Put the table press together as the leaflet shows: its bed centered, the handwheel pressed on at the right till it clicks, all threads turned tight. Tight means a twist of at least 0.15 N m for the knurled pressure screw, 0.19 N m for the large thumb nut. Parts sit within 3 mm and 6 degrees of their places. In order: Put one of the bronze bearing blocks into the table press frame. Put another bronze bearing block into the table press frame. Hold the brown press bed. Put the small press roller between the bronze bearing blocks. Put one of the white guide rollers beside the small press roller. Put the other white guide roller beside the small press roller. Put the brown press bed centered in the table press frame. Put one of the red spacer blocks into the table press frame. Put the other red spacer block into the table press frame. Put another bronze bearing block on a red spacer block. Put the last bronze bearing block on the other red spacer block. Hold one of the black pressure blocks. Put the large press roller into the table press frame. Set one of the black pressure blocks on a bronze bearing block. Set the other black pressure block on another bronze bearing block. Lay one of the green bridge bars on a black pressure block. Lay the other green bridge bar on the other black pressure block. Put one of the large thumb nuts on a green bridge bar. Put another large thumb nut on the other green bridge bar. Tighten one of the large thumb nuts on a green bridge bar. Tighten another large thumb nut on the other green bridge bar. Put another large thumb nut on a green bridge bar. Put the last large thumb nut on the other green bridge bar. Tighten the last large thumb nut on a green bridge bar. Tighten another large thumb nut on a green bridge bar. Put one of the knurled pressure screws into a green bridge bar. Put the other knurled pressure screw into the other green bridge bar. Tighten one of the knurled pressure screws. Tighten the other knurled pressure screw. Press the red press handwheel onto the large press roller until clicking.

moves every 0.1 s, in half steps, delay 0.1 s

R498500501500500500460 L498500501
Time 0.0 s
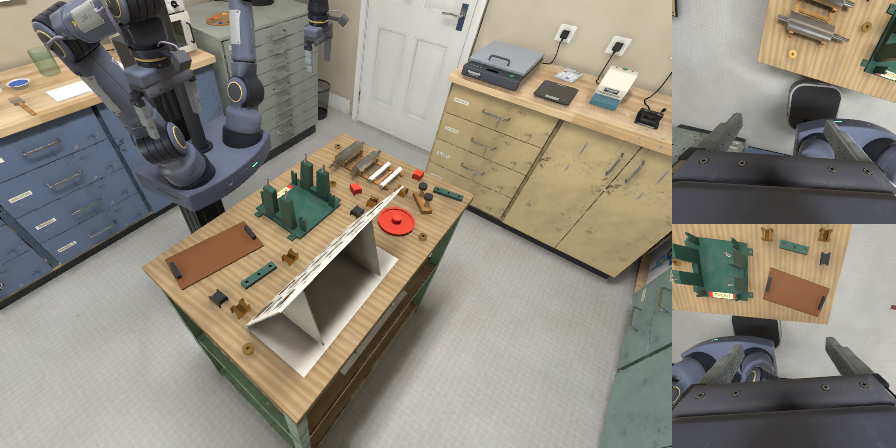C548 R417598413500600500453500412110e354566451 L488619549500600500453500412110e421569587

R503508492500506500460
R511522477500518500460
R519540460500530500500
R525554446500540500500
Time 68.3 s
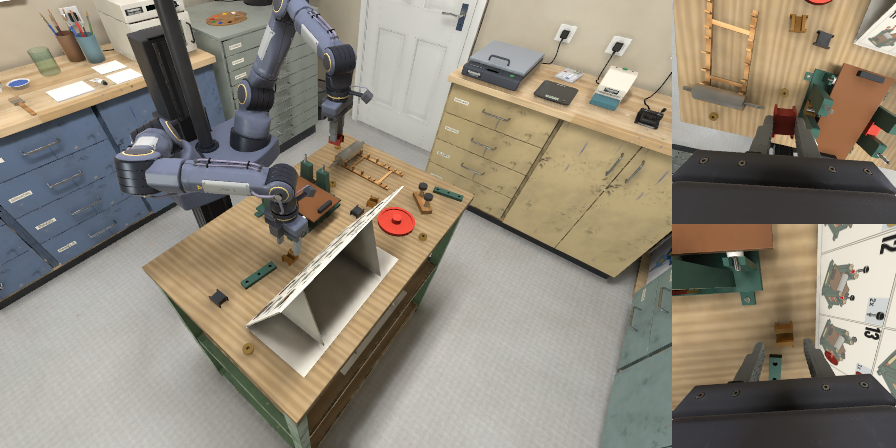C548 R474679393500600500580500440052e396618396 L501643472500600500450501414028e467572541

L428516448498518501500
L443536461500518500500
L466550474500516500500
L481554489
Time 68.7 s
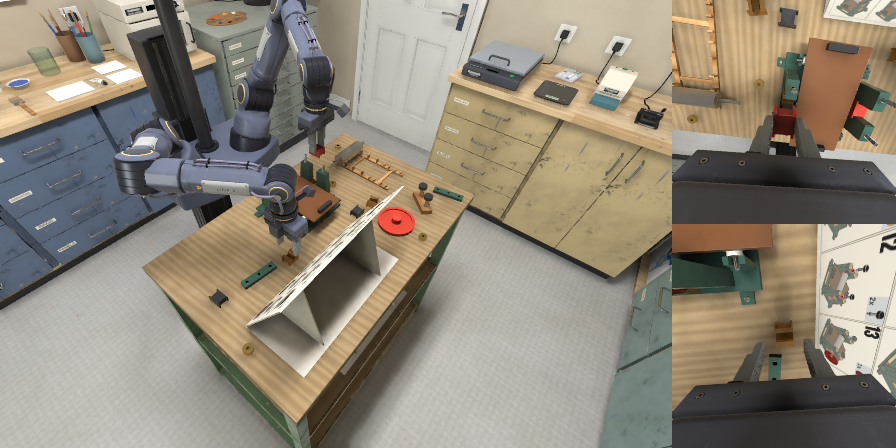C548 R474679393500600500580500440052e396618396 L489650463500600500439501421028e467573535

L495542498498504501500
L499522503
hold
L499498503
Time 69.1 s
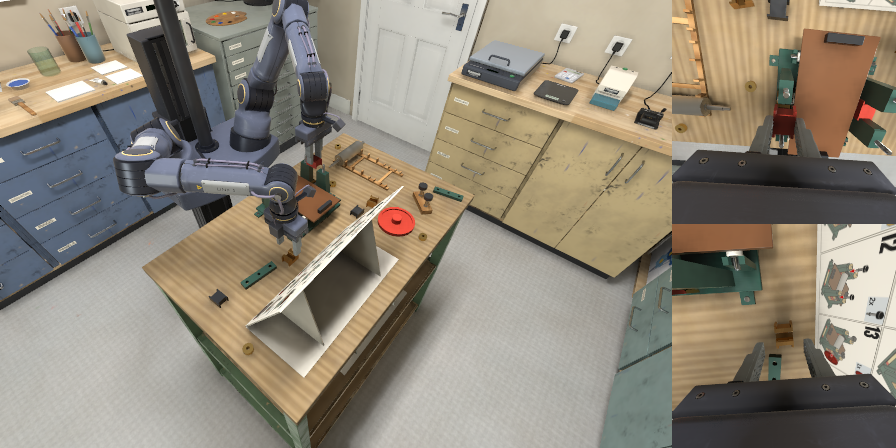C548 R474679393500600500580500440052e395618396 L488656462500600500437500422028e468573534

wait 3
L499498503
L500498504
hold
hold
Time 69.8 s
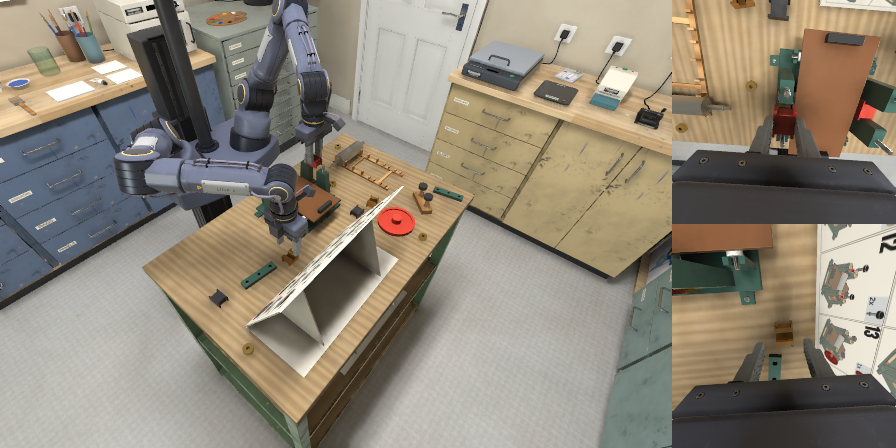C548 R474679393500600500580500440052e395618396 L489656462500600500437500422028e467573535

hold
R499514503 L500506500
R501530502 L500514500
R501538502 L498516501
R499536503 L498512501
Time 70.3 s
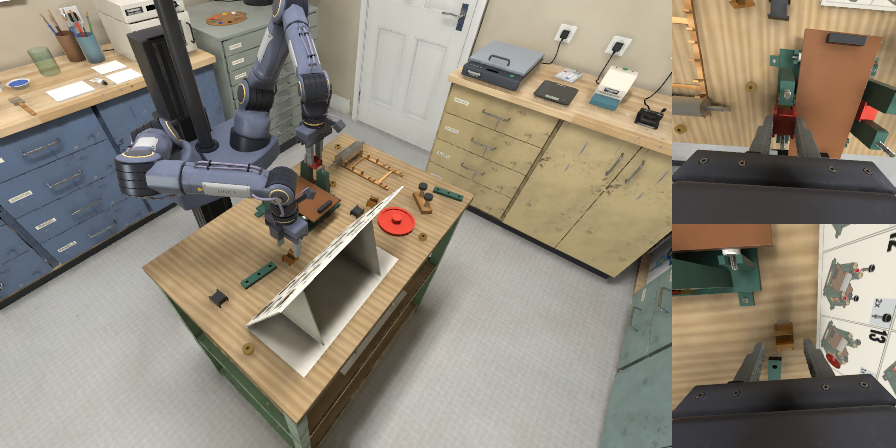C548 R474683392500600500580500440052e396620395 L489658462500600500437500422028e468574534

R497530504 L499512503
R499522503500500500467 L499514503
R499514503 L499524503
L499536503
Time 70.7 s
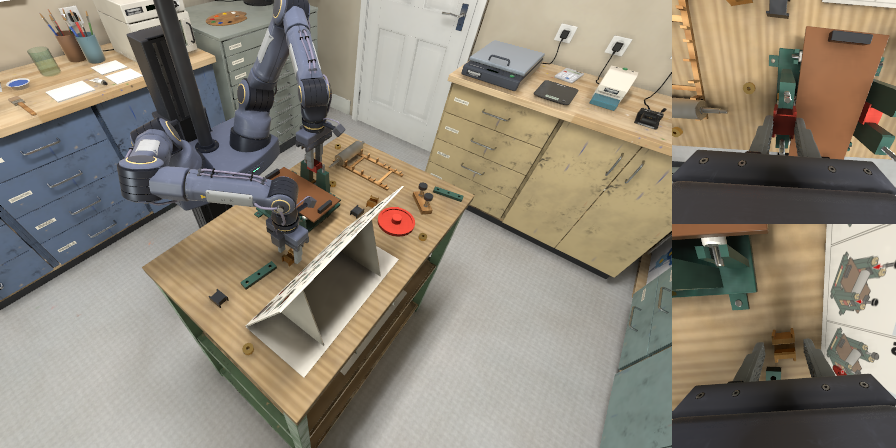C548 R474690393500600500580500440052e396622395 L489661462500600500437500422028e469574533

R498500501 L499544503
L499546503
L499544503
L499538503
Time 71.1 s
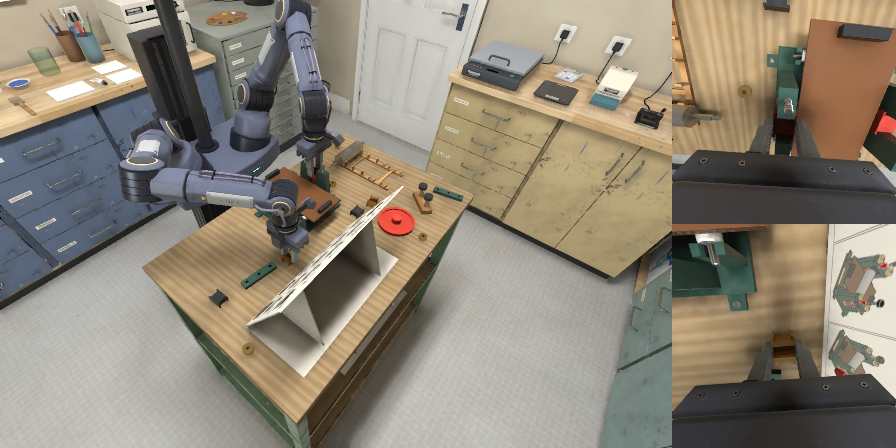C548 R474690393500600500580500440029e396622395 L489671462500600500437500422028e471576529

L499520503
L499506503
hold
hold
L499498503502500499510
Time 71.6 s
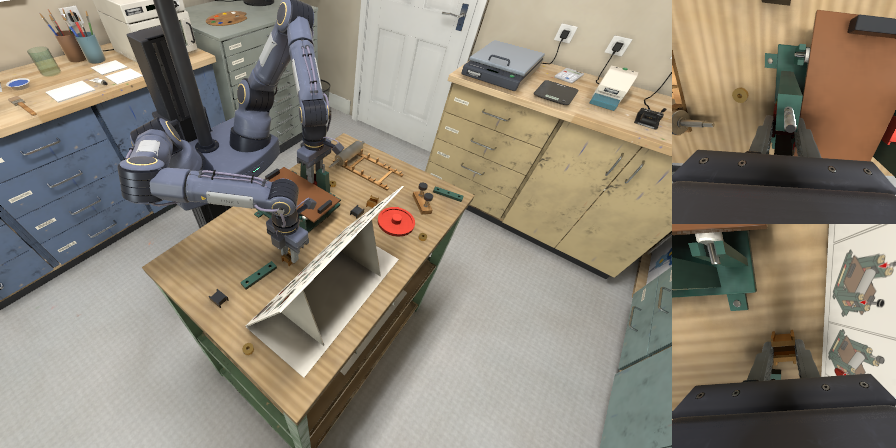C548 R474690393500600500580500440029e396622395 L489675462500600500437500422028e472577528

L499498503502500499509
hold
hold
hold
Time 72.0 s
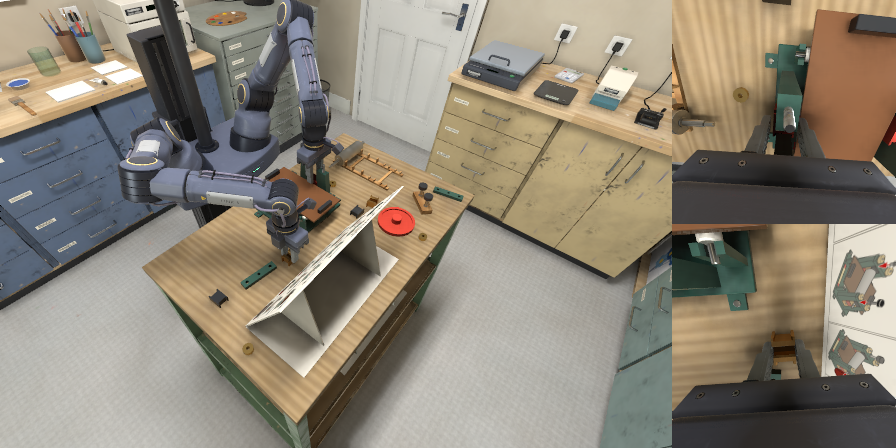C548 R474690393500600500580500440029e396622395 L489675462500600501437500422038e471577528

hold
R501488502500504500500 L498488501
R501468502500508500500e502494504 L498466501
R499440503500522500500e499480507 L498440501
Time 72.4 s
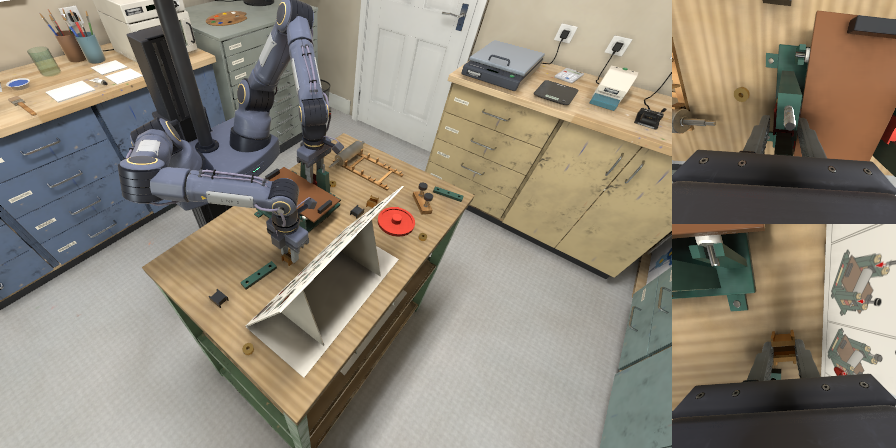C548 R474688393500600500578500438029e396622395 L489672462500600501437500422037e471576529

R495418504500542500500e500464513 L499418503
R496406511500554500500 L501406502500510500515
R493404519500560500500 L504402500500526500500
R491404528500562500500 L519414498500538500500
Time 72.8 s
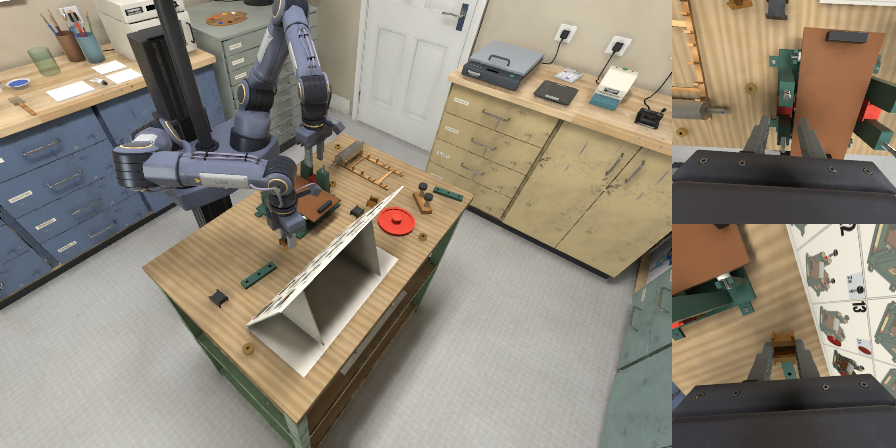C548 R474669395500600500550500413029e395611399 L489652462500600500430500428037e467573535

R487412542500562500500 L541442494500542500500
R482418555500564500500e490452525 L564474489500546500500
R479430568500562500500e485456525 L583508487500552500500
R475442578500562500500e483454526 L591532486500556500500
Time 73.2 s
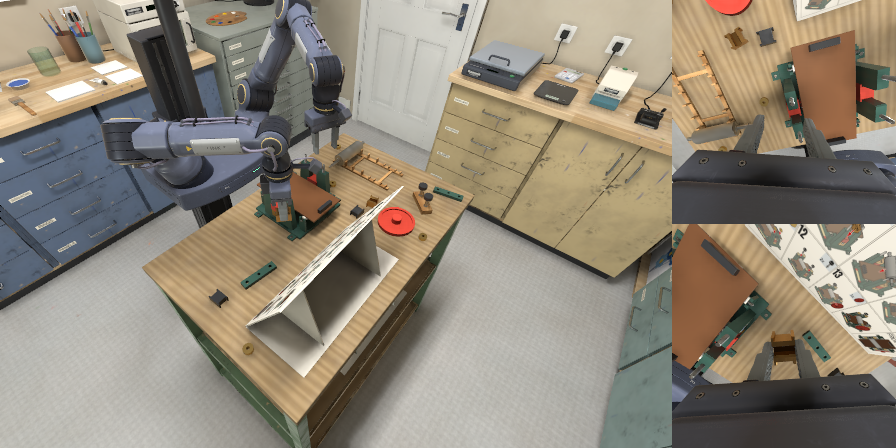C548 R470652406501600500506500400029e392600404 L502646460500600500410500456052e472577532

R473454586501562502500 L590546484500558500500
R471470587503562501500 L586554485499558498500
R472490584502558499500 L584558486499558498500
R478514570500554500500 L582560485499560498500
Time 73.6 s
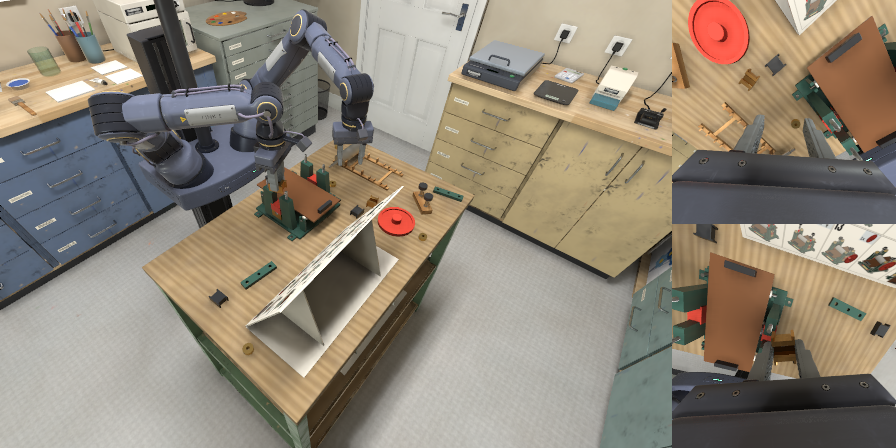C548 R465646424500600500461500408029e387590411 L521657456500600500400500497052e484587524

R485540547500548500500 L582562485500560500500
R492552524502536499500e503506496 L571566486500556500500
R495548509502520499500 L553568490499550498500
R497532504500508500500 L532562493499536498500
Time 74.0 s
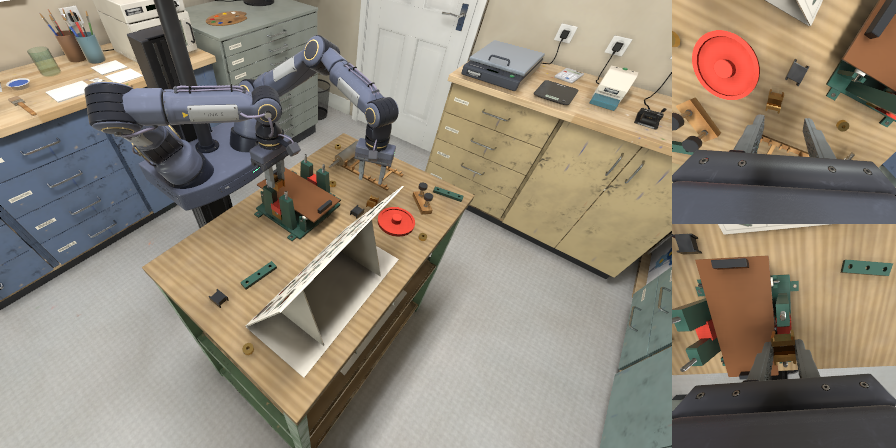C548 R463655430500600500438500421029e387590411 L536671453499600500408499538052e493601517

R497512504500502500500 L513552498499518498500
L503534501
L499514503
L498502501
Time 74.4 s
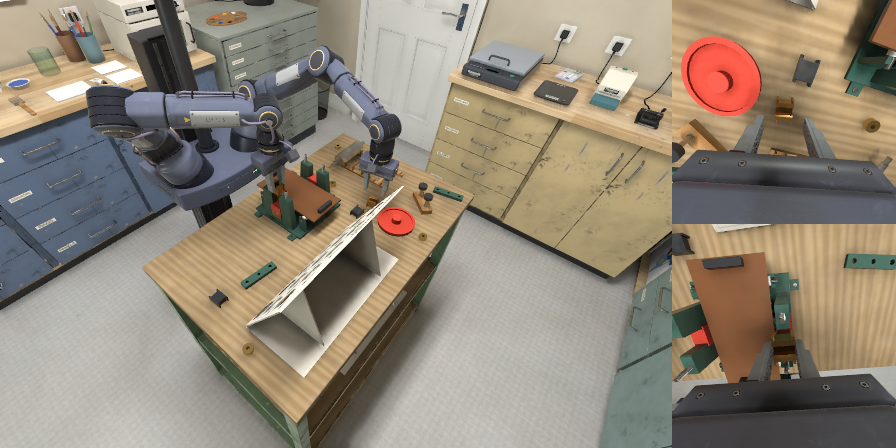C548 R463657430500600500437500422029e387590411 L538679453500600500411500546052e495605517

hold
hold
R498498501
hold
R497498499
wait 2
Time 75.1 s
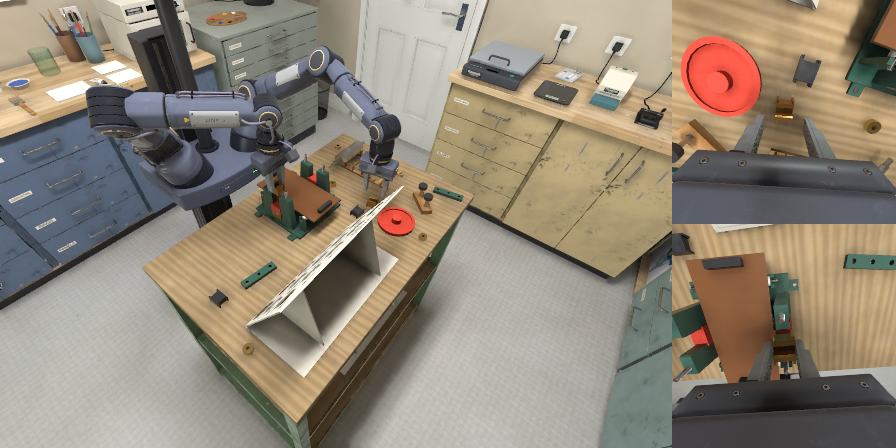C548 R463657430500600500437500422029e387590411 L538679452500600500411500545052e495605517

hold
R498506501 L498514501
R499512503 L498530501
R499514503 L498538501e512520503
R498512501 L498536501e512520503
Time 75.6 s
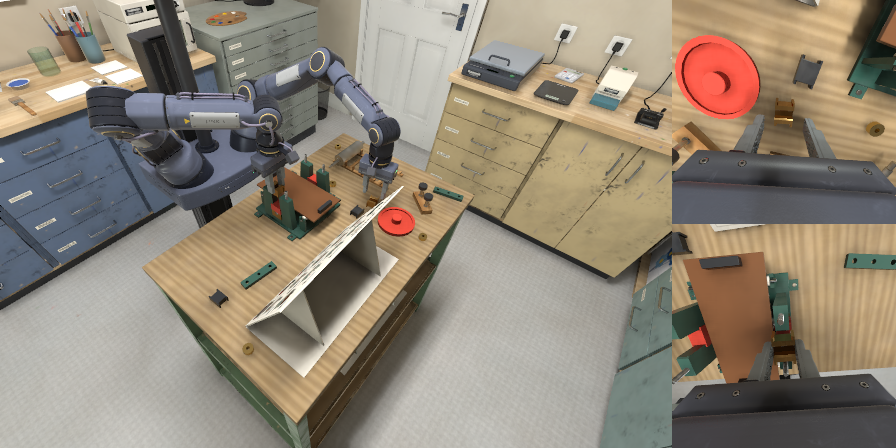C548 R463659430500600500437500422029e387591411 L538683452500600500411500545052e496607517

R498512501 L498530501498500501500e508516498
R498514501 L496524502498500501467
R498524501 L499514503
R498532501
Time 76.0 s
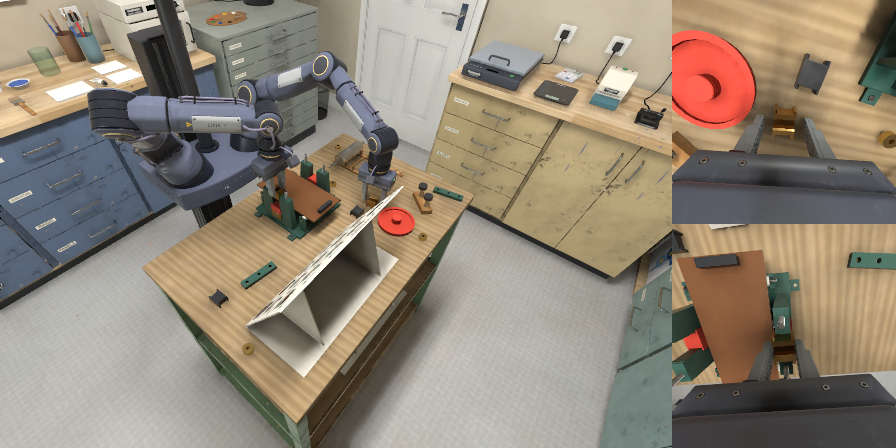C548 R463663430500600500437500422029e388592410 L538690452499600499411500545052e498609517

R498536501 L498500501
R498534501
R498520501e506514490
hold
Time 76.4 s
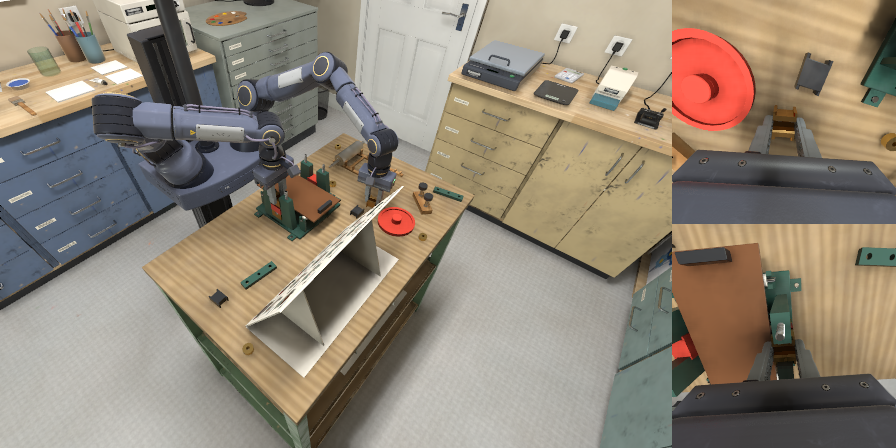C548 R463671430500600500437500422029e390594408 L538690452500600499411500545029e498609517

hold
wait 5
R498498501500500500510
R498498501500500500508
hold
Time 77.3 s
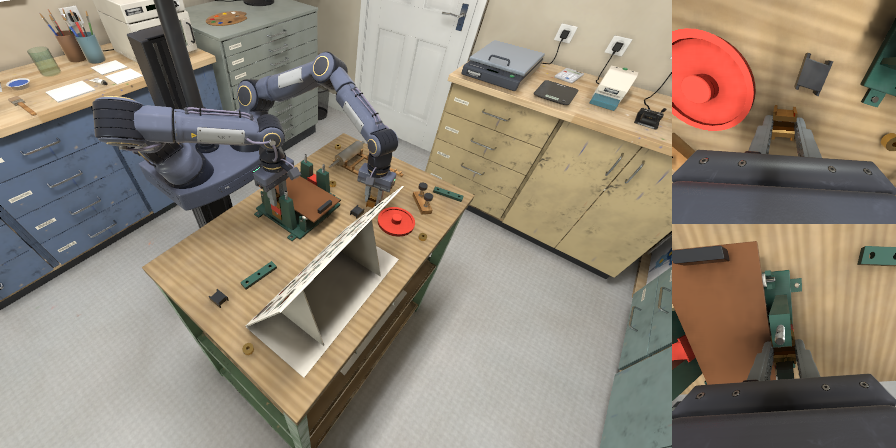C548 R463671430500600500437500422029e390594408 L538690452500600499411500545029e498609517

hold
hold
hold
R498488501 L498484501500496500500
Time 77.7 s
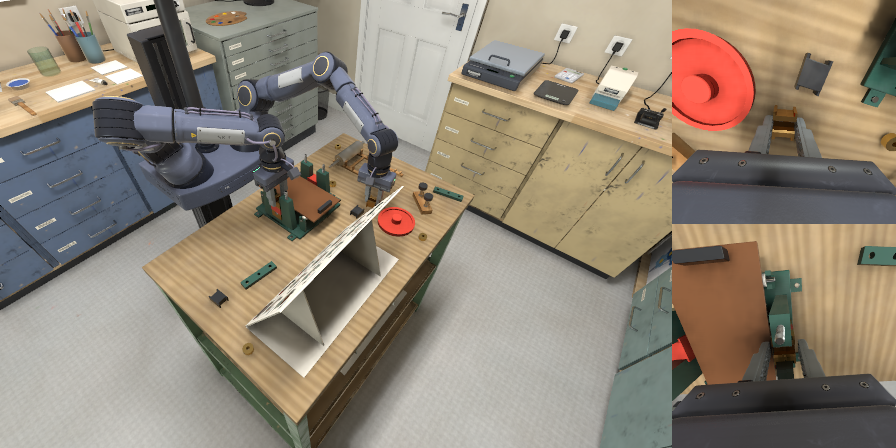C548 R463670430500600500437500422037e390594408 L538690452500600499411500545029e498609517

R498466501 L496460502500490500500
R497444504 L494430505500480500500
R497432504 L488408512500464500500
R493438490500500500515 L476398525500452500500
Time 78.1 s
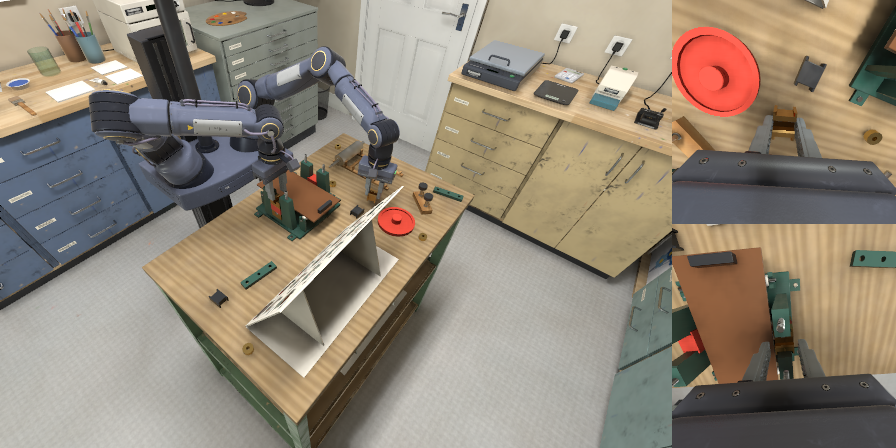C548 R463660430500600500437500422037e387590411 L537677453500600499405500530029e494603518

R485464469e480496496 L461406539502450499500
R474488446e470504488 L445420553500450500500
R466506423e461508483 L432434561500448500500
R459516415500498500500e457510480 L422444559501448502500
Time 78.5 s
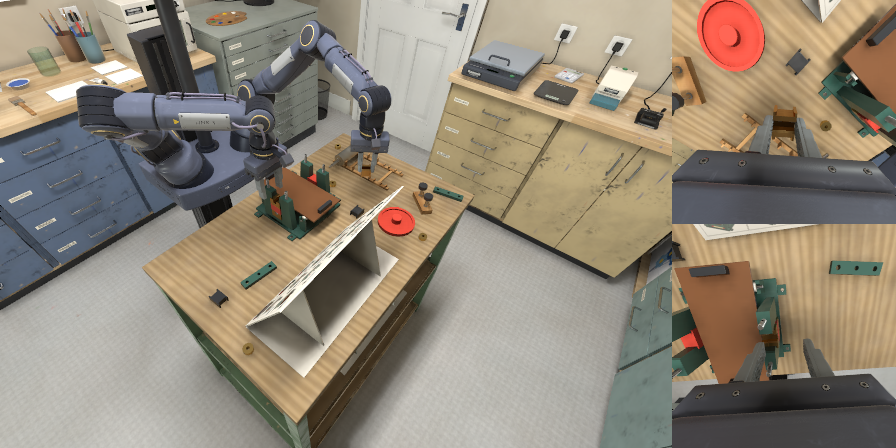C548 R458656419500600500437500422052e381590409 L526660464501600499400501492029e485587530

R459522409e457510480 L411444545501448502500
R458526407e463512482 L405446523501448502500
R458528407498498501500e465516481 L400448499500448500500
R460528411e469518482 L403458478500452500500
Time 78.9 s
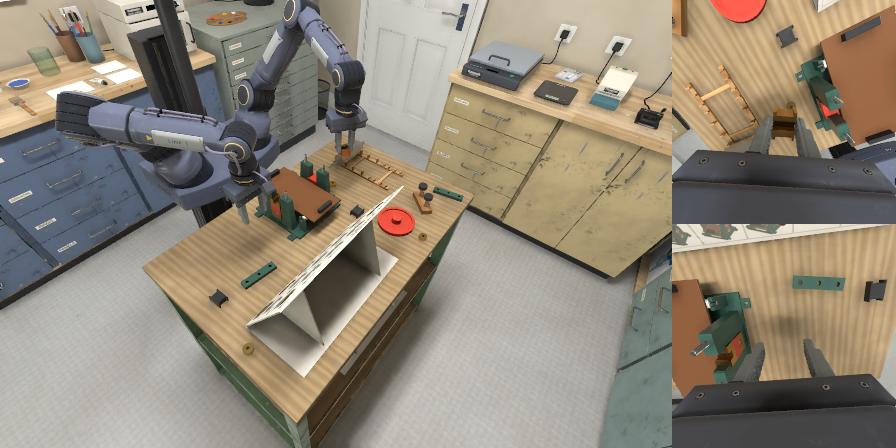C548 R449662399500600500439500421052e372593405 L507649469501600499411500455029e473576539

R459528409e471520481 L404470466501452502500
R459526409e475522481 L420498467501454502500
R459526409499498498500e478526482 L444534476500458500500
R460526413e482528482 L470554488500470500500
